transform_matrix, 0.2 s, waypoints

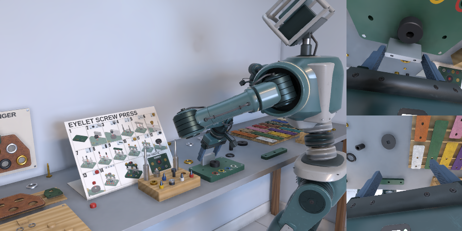R 351 -339 193, -1 -1 -100, 0 -100 1, 110. L 391 96 55, 43 -12 -89, 26 97 0, 82. Base. Camera -272 1241 540, 58 -78 -22, -81 -59 -3
right matrix: 1.000 0.000 -0.009 0.351 0.000 -1.000 -0.009 -0.339 -0.009 0.009 -1.000 0.193; gripper: 0.110
left matrix: -0.862 0.262 0.434 0.391 0.233 0.965 -0.119 0.096 -0.450 -0.001 -0.893 0.055; gripper: 0.082
base: 0.000 0.000 0.000

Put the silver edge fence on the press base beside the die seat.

left matrix: -0.862 0.262 0.433 0.391 0.233 0.965 -0.121 0.096 -0.450 -0.003 -0.893 0.056; gripper: 0.086
